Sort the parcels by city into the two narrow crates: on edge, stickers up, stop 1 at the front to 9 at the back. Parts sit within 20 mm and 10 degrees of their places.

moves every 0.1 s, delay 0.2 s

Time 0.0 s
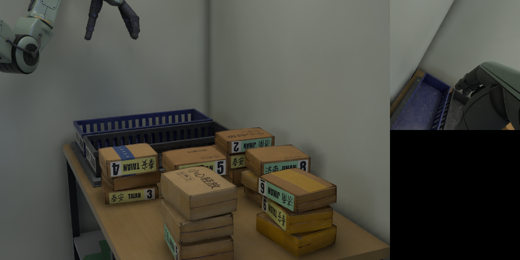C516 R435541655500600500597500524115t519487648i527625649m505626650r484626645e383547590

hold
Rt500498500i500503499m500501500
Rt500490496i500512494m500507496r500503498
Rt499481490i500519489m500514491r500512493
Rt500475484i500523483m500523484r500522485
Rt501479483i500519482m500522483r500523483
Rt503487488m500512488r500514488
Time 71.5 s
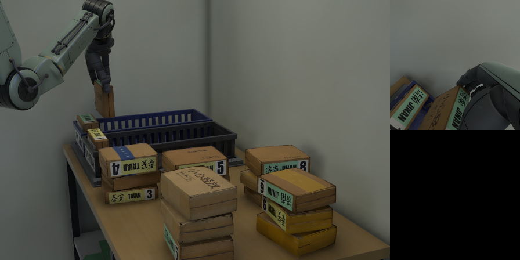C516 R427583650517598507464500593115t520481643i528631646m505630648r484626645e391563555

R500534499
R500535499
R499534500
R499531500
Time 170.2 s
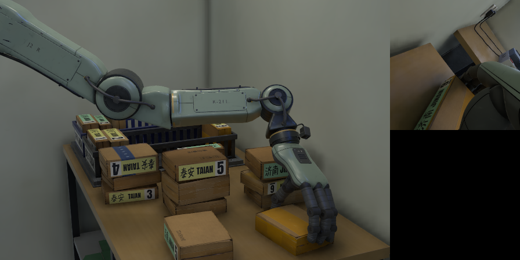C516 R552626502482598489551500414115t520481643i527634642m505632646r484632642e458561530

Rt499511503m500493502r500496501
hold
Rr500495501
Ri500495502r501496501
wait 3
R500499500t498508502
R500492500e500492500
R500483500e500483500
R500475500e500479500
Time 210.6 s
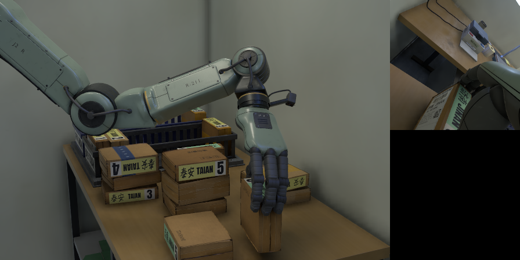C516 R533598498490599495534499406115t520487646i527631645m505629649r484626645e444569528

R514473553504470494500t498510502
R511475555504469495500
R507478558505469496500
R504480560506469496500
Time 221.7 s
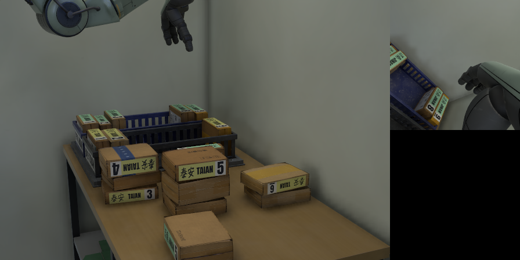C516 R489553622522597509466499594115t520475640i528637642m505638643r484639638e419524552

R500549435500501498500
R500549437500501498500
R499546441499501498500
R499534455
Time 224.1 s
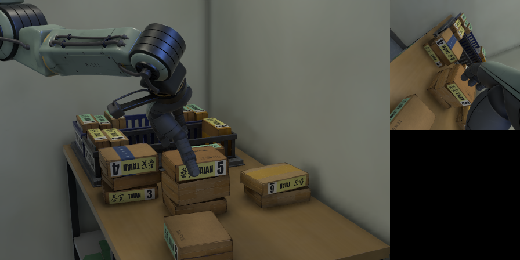C516 R492585485536593511472499596115t520465635i528647635m505646636r483647631e415524500

hold
R500500500
R500504500e499504500
R500510500e500510500
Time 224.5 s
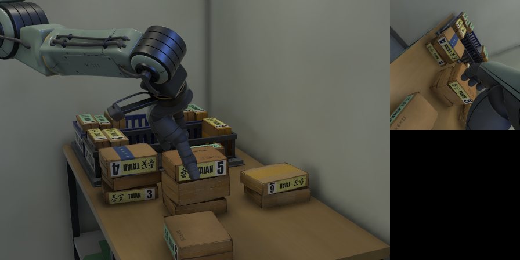C516 R492585484536593510472500596115t520465635i528647635m505646636r483647631e415524500

R500516500e500517500
R500522500e500520500
R500525500e500520500
R500522500e500520500
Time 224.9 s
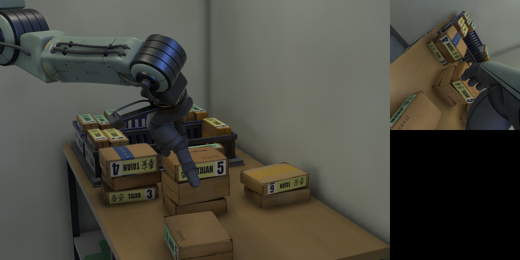C516 R492590484536593510472500596115t520465635i528647635m505646636r483647631e415531500

R500521500e500520500
R500520500e500520500
R500519500e500520500
R500519500e500520500
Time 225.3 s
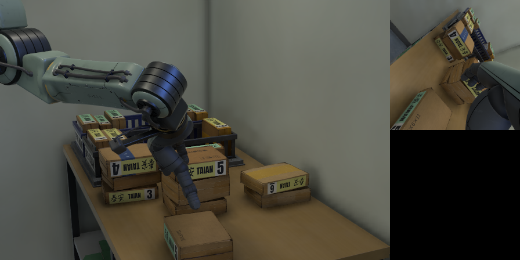C516 R492602484536593510472500596115t520465635i528647635m505646636r483647631e415539500

R500519501e499520500
R500519501e499520500
R500518500e500520500
R500515500e499520500
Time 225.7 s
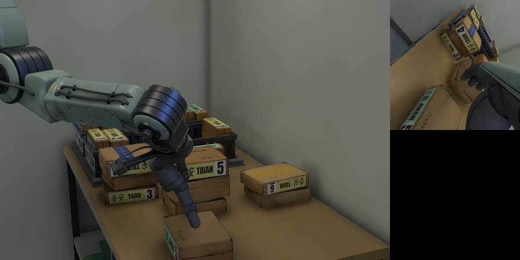C516 R492611485536593510472500596115t520465635i528647635m505646636r483647631e415548500

R500508500e499515500
hold
hold
hold
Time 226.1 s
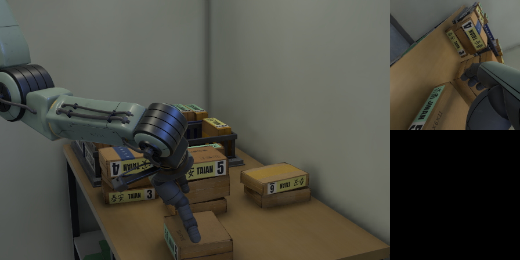C516 R492615484536593510472500596115t520465635i528647635m505646636r483647631e415555500

hold
hold
R501504500
R503509501
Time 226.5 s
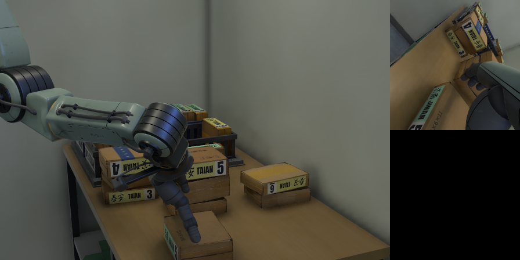C516 R492615484536593510472500596115t520465635i528647635m505646636r483647631e415554500

R506514502
R507518502
R506516502
R504510502501499499500
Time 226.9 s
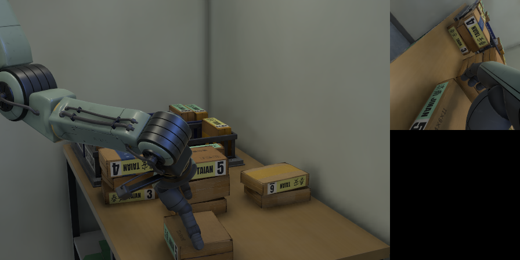C516 R495622485535593510472500596115t520465635i528647635m505646636r483647631e417553499

R502504501
R501501500500500500500
hold
Rt500502501i499498502m500499501r500498501
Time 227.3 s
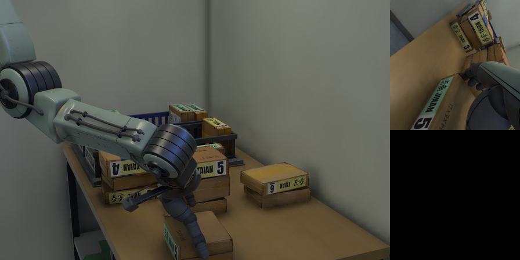C516 R496623486536593511472499596115t520465635i528647635m505646636r483647631e419552498

Rt500506503i499495504m500496504r500495504
R499500500i500494505m500496504
Ri500494505m500495504r500496504
Rt500496498i500494504m500495504r500496504
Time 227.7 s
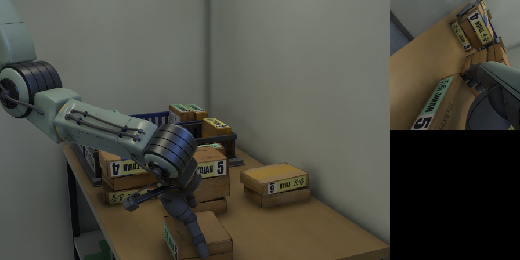C516 R496623486536593511472500596115t520469637i527642638m505643639r483643634e419552498

Ri500499500m500495504r500495504
Rm500495503r500494504
Rm500494504r500494504
Rm500494503r500494503
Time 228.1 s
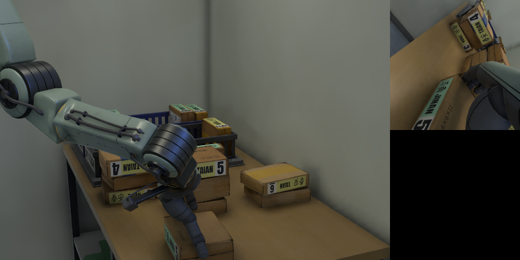C516 R495623486536593511472499596115t520466635i527640640m505637643r484638639e419552498

Rm500495503r500494503
Rt500505502i500497501m500499499r500498501
Rt500510505i500494502m500498499
Rt500514507i500491504m500497500r500498501
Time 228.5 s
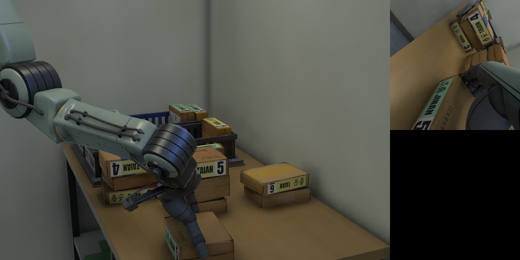C516 R495623486536593511472499596115t520466636i527640639m505632646r484632642e419552499

Rt499509505m500495501r500496501
Rt499510503i500492504m500490503r500494502
Rt500510503i500491504m500490503
Ri500491504m501490503r501496501
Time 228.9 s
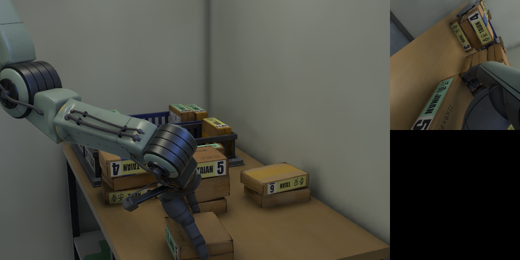C516 R496623486536593511472499596115t520476641i527634642m505631646r483631643e419552498

Rt497508502r501496501
hold
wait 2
R502494502499502501500t496506502
R506486504498505503500
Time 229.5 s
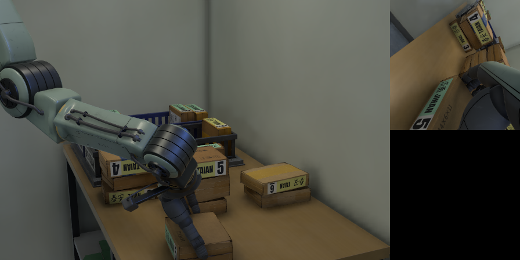C516 R496623486536593512472499596115t521477641i527634643m505630647r484630643e419552498

R515477508498512508500
R523471512498519514500
R528471515499523516500
R529475516500524517500
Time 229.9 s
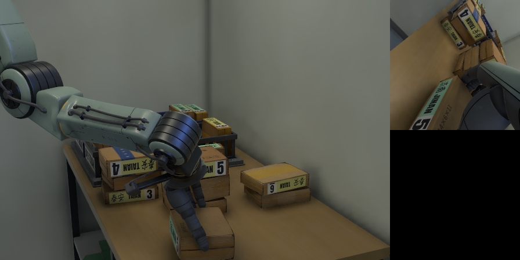C516 R501615489524597503490499599115t520476641i527633643m505630647r484630643e422551501

R530476516502525518500
R530476516505525518500
R531477517507526517500
R531478518508526517500t497506501m500490502r500495502
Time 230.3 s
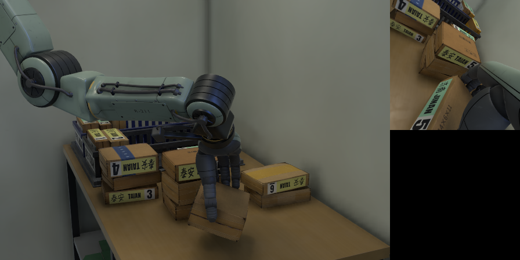C516 R511606495500600500523500597115t520476641i527633643m505630647r484630643e434543501

R530480520509525516500
R530482522511525515500
R529486524513526514500r501494502
R529489526515526513500
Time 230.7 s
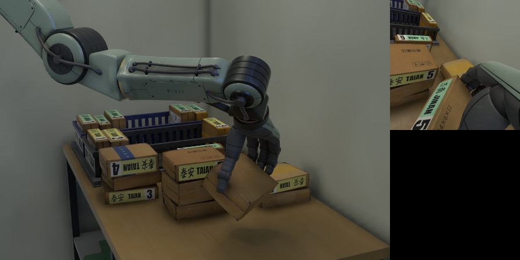C516 R524597505476596517558500581115t520476641i527633643m505630648r484630644e446532500

R527494527516525511500
R526496528517525510500r500493502
R523499530518526508500
R521502531519526506500
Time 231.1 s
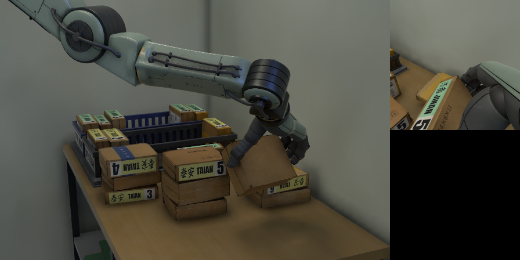C516 R536592518470583548585500553115t520476641i527633643m505630648r484629644e452525500

R515504532520525504500
R511504533520525503500
R506506534520525501500
R503506533520524499500
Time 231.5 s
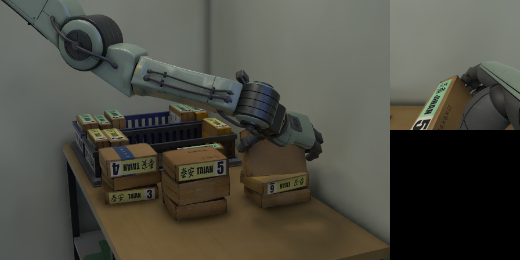C516 R545592534487562578599500517115t520476641i527633643m505630648r483629644e443537508

R499506525516518499500
R498506516510512499500
R499504507505506499500
R499502502502502499500
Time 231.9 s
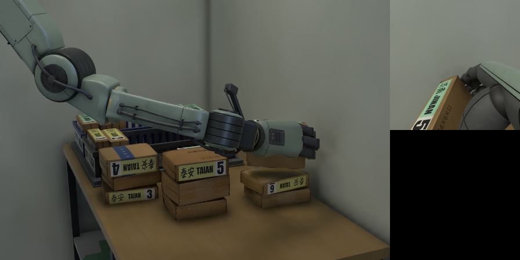C516 R548594547512540591599501487115t519476641i527633643m504630648r483629644e429550516

hold
Rt498506502m501490502r501492502
hold
hold
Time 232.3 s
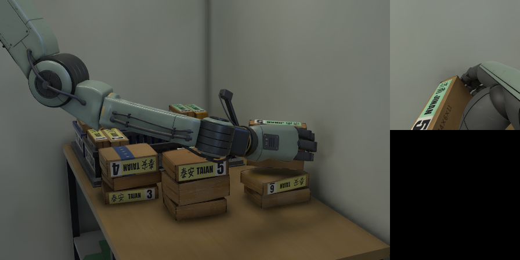C516 R548595548516537591599500483115t519476641i527633643m504630648r483629644e428551517

hold
R500498500
R499498501
R499499501
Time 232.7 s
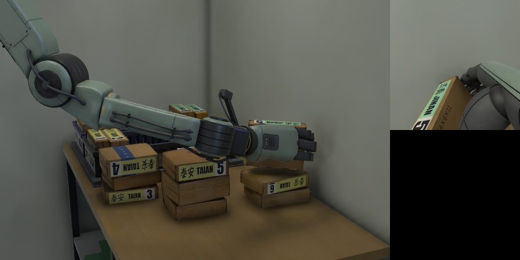C516 R548595548516538591599500483115t519475641i527632644m504629648r483629644e428551517

hold
hold
R500501499501500499500
R499504499502501498500
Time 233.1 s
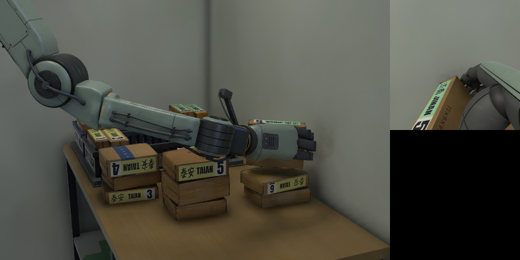C516 R547594549516537591599500483115t519475641i527632644m504629648r483629644e428551517

R499508500503501498500
R499510501504501497500
R500508500504501497500
R499506499502501498500t498506503i500496502m501493501r501494502
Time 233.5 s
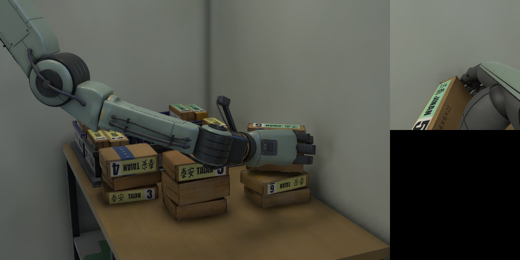C516 R547598549518532593598497482115t519475641i527632644m504629648r483629644e430550517

R499502500t499502501i500499501m500498501r500498501
R498501501t499500500i500500499m500501500r500501500
R498501501t499500499i500500499m500500499r500501499
R498501501t498500499m500500499
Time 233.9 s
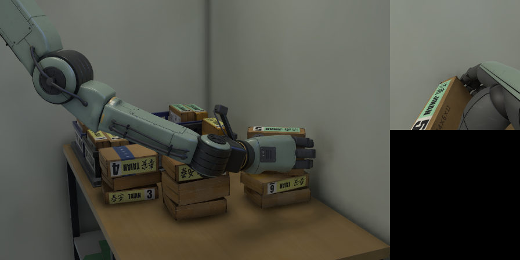C516 R547599548519531593598496481115t520474641i527634643m504631649r483630644e431549516

R497501501t498499499i500501500m500500499r500500499
Rt498497497i500502498m500502498r500502498
Rt498493496i500507494m501506494r500507495
Rt497489493i500511491m501514487r501513491
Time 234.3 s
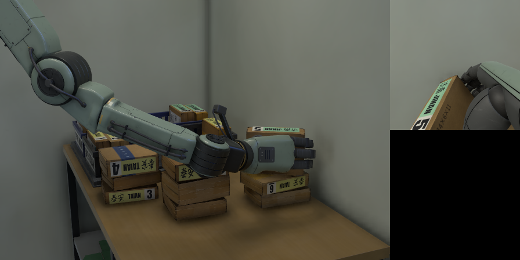C516 R546599549519531593598496481115t520473639i527636641m504633647r483633642e430550517

Rt499490493i500512491m501513488r501515488
Rt501497498i500506496m500509494r500509493
R500498500t502502502i500501500m500502499r500503497
R500493500t501502502i500498502m500500501
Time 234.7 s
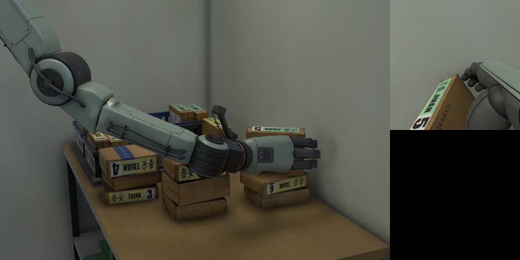C516 R546599549519531593598496481115t519462633i527648632m505648634r484648630e430550517

R500487500t500502501i500498502m500499501
R500478500498500500500
R499470500497500501500
R499469502493500502500t500500501
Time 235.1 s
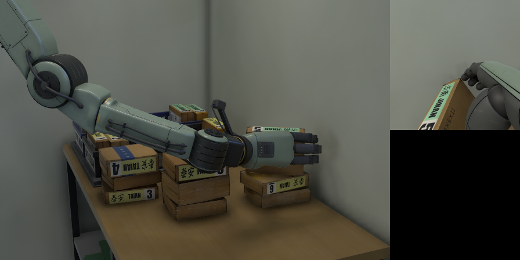C516 R546592549519533592598496481115t519464634i527646634m505647635r484648630e426552517

R500472503487500503500
R501476503483500504500
R501483503481500504500
R501490504479500505500
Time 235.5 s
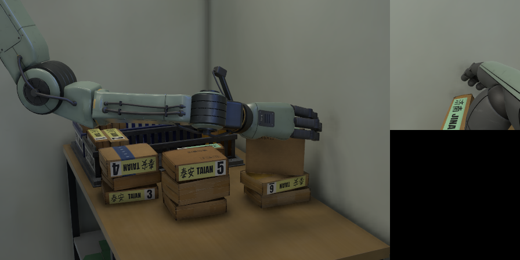C516 R546581549518553583598497481115t519465635i527646634m505647635r484648630e421555520

R501495504477500505500t500500499i500501500
R501496505475500505500
R501497506473500506500
R501497507472500507500
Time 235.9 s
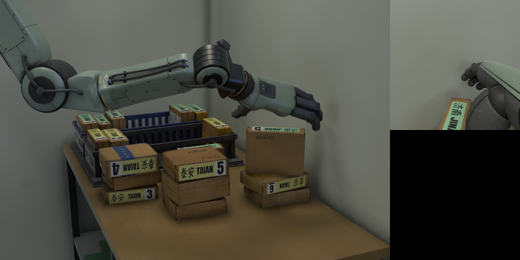C516 R546580550513580559598497482115t519464634i527647634m505647635r484648630e423555524

R501498507471500507500
R502498507470500507500
R502500507470499507500
R501506507471499506500
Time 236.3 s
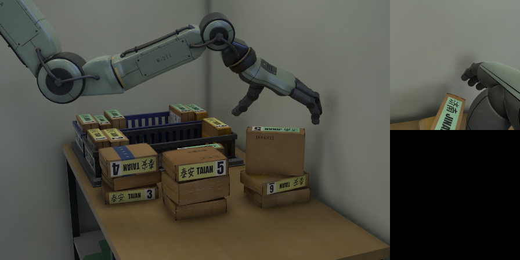C516 R546580551505598519598499482115t519465634i527647634m505647635r484648630e430551533

R501511507474500506500
R500511505481500504500
R500509503489499502500
R500506501495499501500
